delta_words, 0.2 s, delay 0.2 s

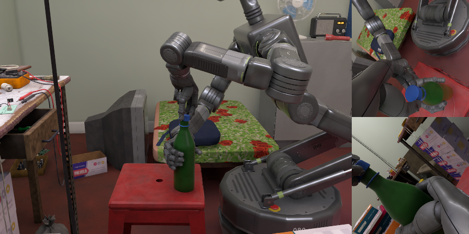R 34 425 993, 51 0 -86, -86 -2 -51, 48, tips 15 6 126, 21 70 125, 4 68 125, -12 70 121, -28 87 109. L 27 304 1013, -17 98 -10, -43 -16 -89, 25, tips 16 -25 124, 25 -65 125, 6 -65 125, -10 -43 56, -22 -42 51. Camera 996, 0 29 96, 100 0 0

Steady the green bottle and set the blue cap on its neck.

R right 0 tipaway 0 close 15t499524499i499485496m500490497r500495499l500501500 L left 3 down 3 near 2 tipaway 5 tipright 8 close 15t503468488i497516494m499516494r500500500l501500500
